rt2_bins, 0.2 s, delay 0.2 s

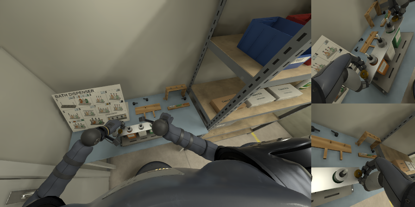R 383 -130 136, 1 -3 -100, 82 -57 2, 2, tips 18 40 122, 21 66 125, 6 49 119, -10 43 56, -22 42 51. L 394 143 137, 0 -1 -100, -85 52 -1, 35, tips 15 -22 124, 24 -72 125, 6 -71 125, -10 -41 66, -21 -39 60. Base. Camera 120 -18 765, 56 -13 -82, -23 -97 0

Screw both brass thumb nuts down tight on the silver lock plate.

0 128 128 128 128 128 128 241 122 118 131 130 141 131 128 130 128 128 128 128 128 128 128 128 128 128 128 128 128 162 128 128 128 128 128 128 128 128 128 128 128 128 128 128 128 128 128 128
